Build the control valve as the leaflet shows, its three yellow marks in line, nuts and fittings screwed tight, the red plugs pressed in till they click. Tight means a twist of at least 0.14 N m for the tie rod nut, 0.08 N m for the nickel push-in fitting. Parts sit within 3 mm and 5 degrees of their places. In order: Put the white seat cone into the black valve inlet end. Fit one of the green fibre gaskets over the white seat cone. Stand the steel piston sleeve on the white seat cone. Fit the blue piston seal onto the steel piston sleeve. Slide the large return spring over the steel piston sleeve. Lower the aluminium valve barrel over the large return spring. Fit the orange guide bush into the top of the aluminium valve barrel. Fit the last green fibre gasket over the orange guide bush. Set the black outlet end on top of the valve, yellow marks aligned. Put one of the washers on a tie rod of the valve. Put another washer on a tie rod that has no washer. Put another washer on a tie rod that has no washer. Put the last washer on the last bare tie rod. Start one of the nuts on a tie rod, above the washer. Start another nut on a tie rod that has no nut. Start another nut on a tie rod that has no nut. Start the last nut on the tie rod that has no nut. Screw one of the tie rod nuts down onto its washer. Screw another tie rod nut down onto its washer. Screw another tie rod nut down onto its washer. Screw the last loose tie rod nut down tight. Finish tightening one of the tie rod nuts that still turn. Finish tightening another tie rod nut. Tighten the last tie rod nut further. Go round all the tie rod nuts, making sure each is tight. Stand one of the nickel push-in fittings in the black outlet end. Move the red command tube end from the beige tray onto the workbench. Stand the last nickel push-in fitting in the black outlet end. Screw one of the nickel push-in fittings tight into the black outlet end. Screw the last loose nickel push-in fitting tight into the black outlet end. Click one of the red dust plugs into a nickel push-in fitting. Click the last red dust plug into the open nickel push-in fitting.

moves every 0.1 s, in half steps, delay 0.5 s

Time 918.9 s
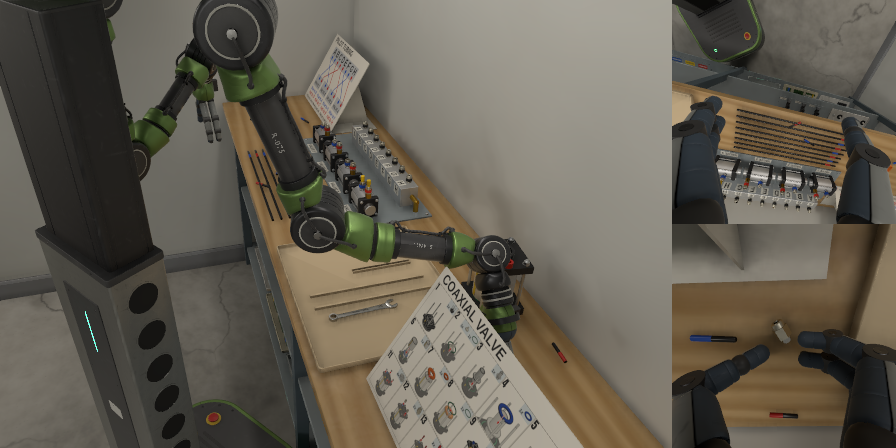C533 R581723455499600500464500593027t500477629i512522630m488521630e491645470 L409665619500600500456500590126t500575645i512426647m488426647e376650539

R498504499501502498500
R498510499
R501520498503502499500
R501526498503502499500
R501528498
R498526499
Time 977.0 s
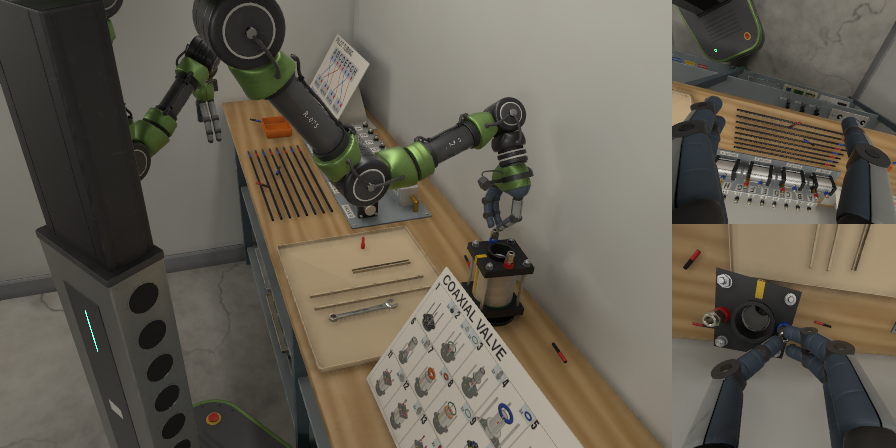C533 R592675513492600503452493587001t500491646i512508647m488508646e510634491 L409665619500600500456500590126t500575645i512426647m488426647e376650539

R496500467503406491500
R496514469501408492500
R495522471501414492500
R496524475501430492500
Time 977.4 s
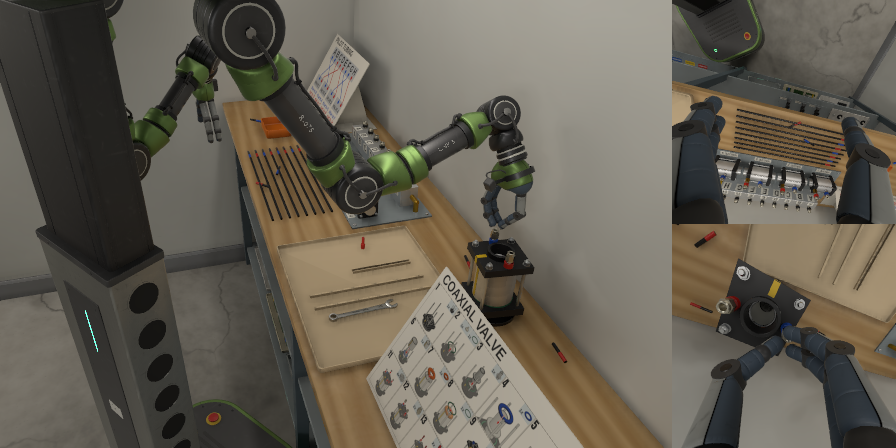C533 R591672510493600502430494571001t500491646i512508647m488508646e506637488 L409665619500600500456500590126t500575645i512426647m488426647e376650539

R496518482500448494500
R498510489499468496500
hold
hold
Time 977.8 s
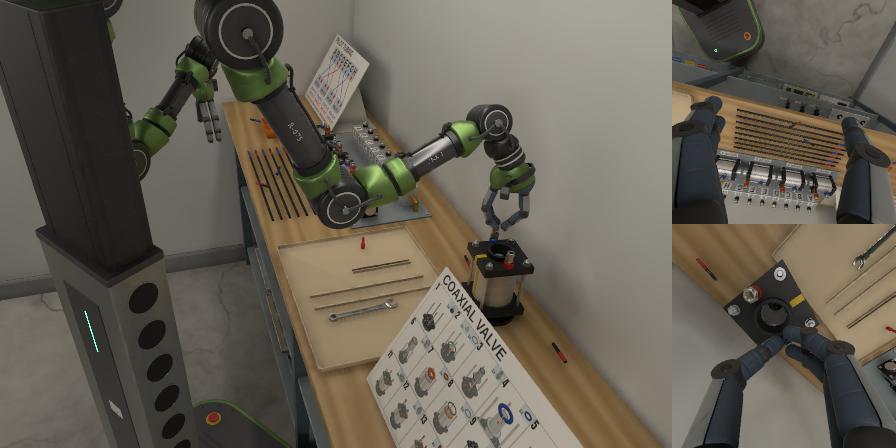C533 R591671506496600501404496529000t500491646i512508647m488508646e499642482 L409665619500600500456500590126t500575645i512426647m488426647e376650539

R498500499
hold
hold
hold
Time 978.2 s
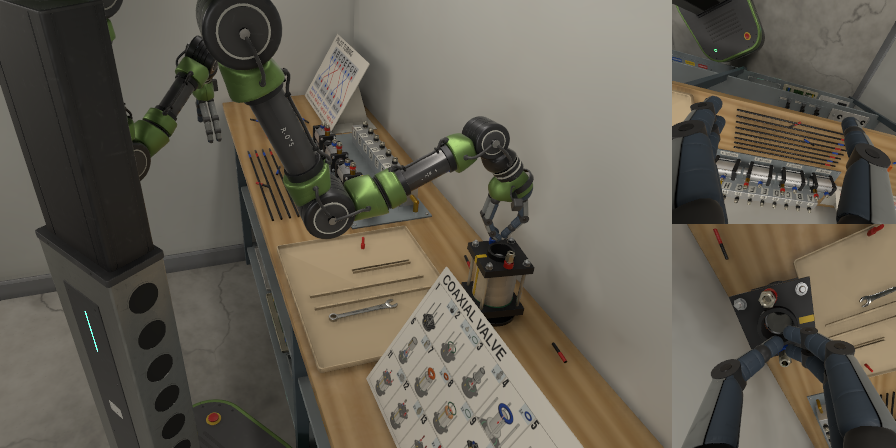C533 R591675502500600500400499497000t500491646i512508647m488508646e494644479 L409665619500600500456500590126t500575645i512426647m488426647e376650539

hold
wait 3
R503496541
R507496578503500499500
R508496581
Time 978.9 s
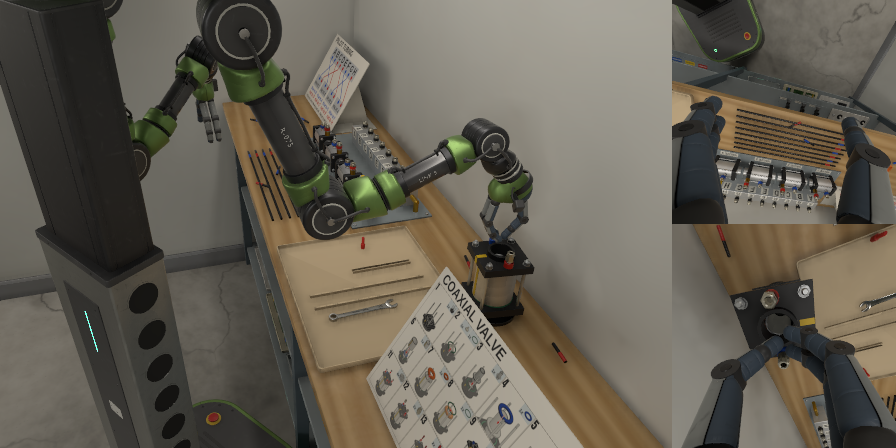C533 R591675502500600500400500494000t500491646i512508647m488508646e494644478 L409665619500600500456500590126t500575645i512426647m488426647e376650539

hold
R501500522
R498504506500500500500
R496514499
R497520497500508500500
R501520496500550500500
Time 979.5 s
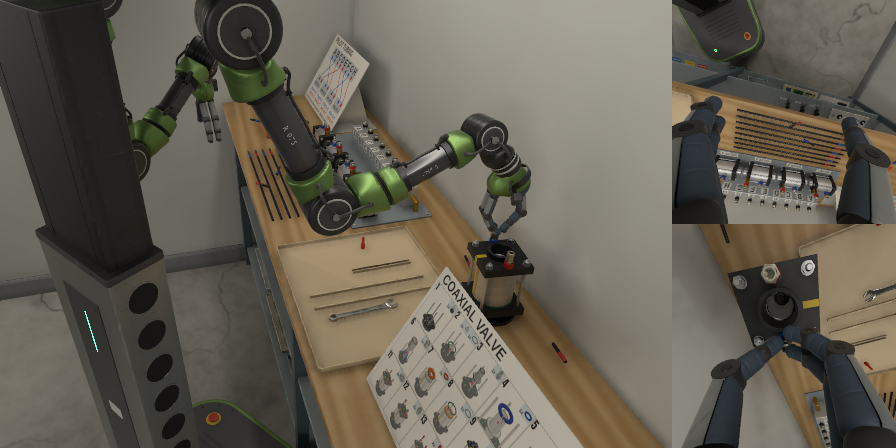C533 R592675510500600500400500494000t500491646i512508647m488508646e496643481 L409665619500600500456500590126t500575645i512426647m488426647e376650539

R506514496500598500500
R504508493500636500500m500499500
R503504491498656499500m500497500
R499500491498666499500t500501500m500495500
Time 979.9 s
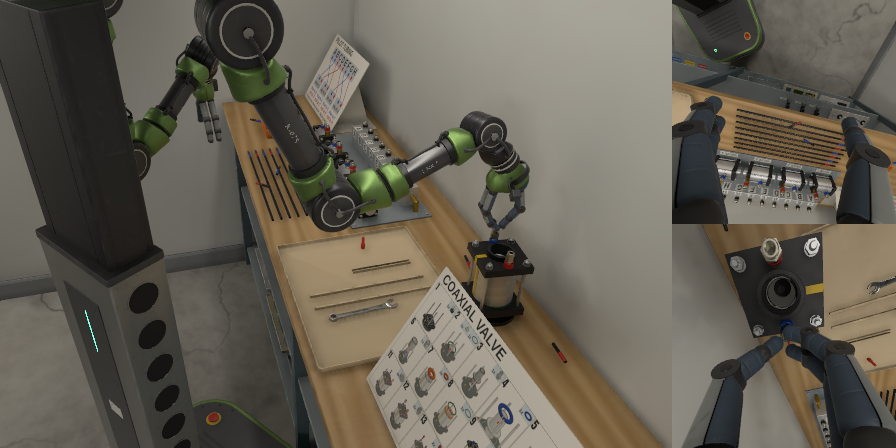C533 R592676513500600500400500494000t500491646i512508647m488508646e497643482 L409665619500600500456500590126t500575645i512426647m488426647e376650539

R496496494496652499500i500502501m500493499
R494490498497572497500i500503501m500491498
R498484499497474497500t500502499i500504501m500491497
R504480499498396499500
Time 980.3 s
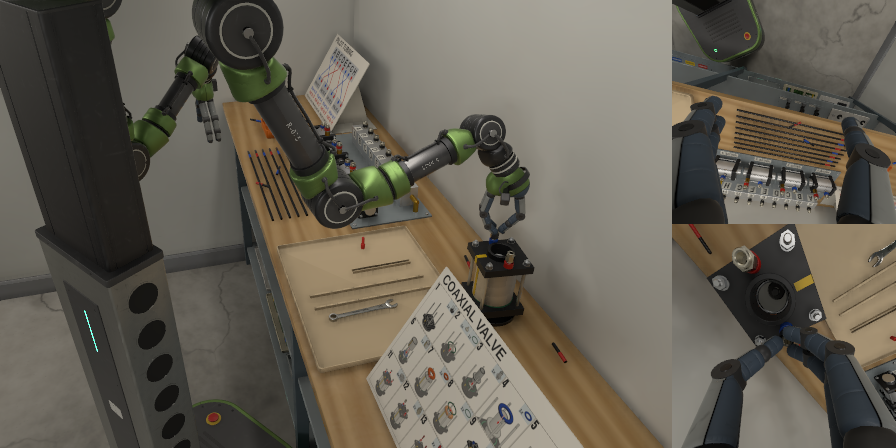C533 R592678513499600501402499522001t500491646i512508646m488510647e499641485 L409665619500600500456500590126t500575645i512426647m488426647e376650539

R507482498500356500500t500499500i500498500m500504500
R504496499501340498500t500499500i500497499
R501512503501352496500m500505501
R497520503499432496500
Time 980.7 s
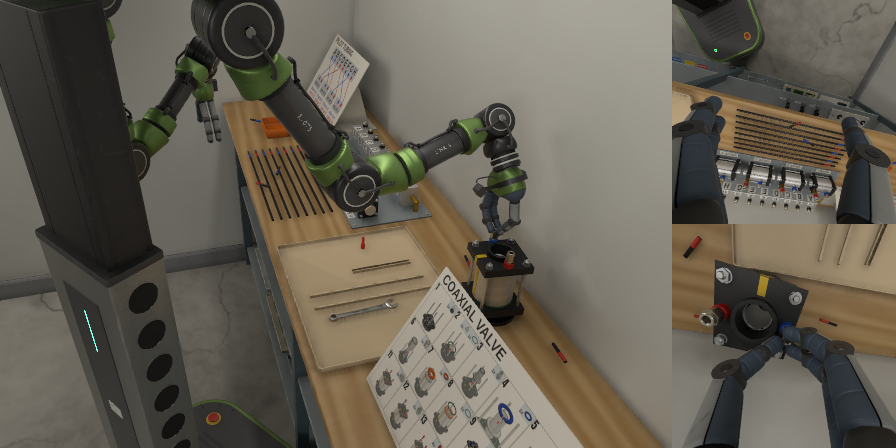C533 R592678512500600501453499588000t500491646i512508647m488508647e507636491 L409665619500600500456500590126t500575645i512426647m488426647e376650539

R496520501499528496500
R498518495501606498500m500502501
R503512492500646500500m500504503
R503508492500662500500
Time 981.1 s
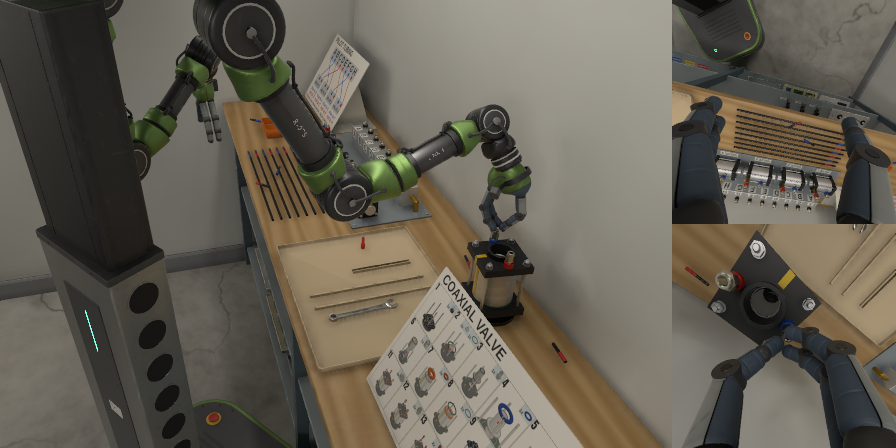C533 R593676513498600501411498545000t500491645i512509647m488506646e501640486 L409665619500600500456500590126t500575645i512426647m488426647e376650539

R498502493498652499500m500504504
R497496497496572499500m500504504
R500490500496476499500m500504504
R504488499498398499500m500505504
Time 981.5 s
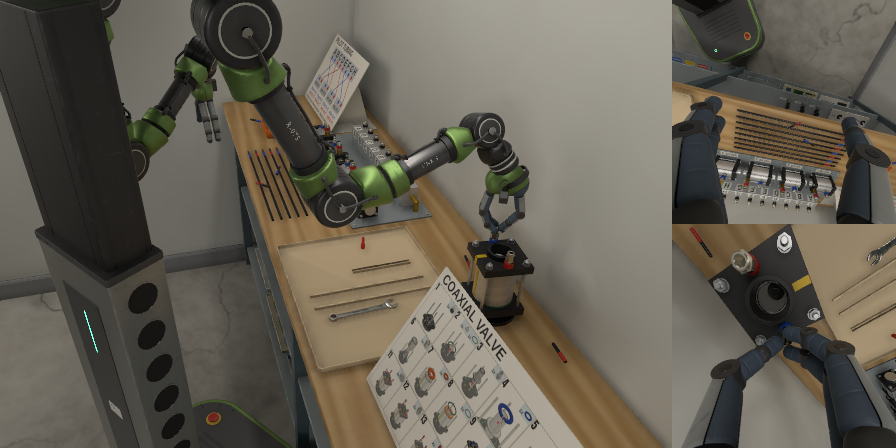C533 R592677513500600501405499532000t500491645i512508646m488505644e499641485 L409665619500600500456500590126t500575645i512426647m488426647e376650539

R509488499500356500500m500507504
R504498499501342498500i500499500m500502500
R501510503499352496500m500498498
R495520502499434496500
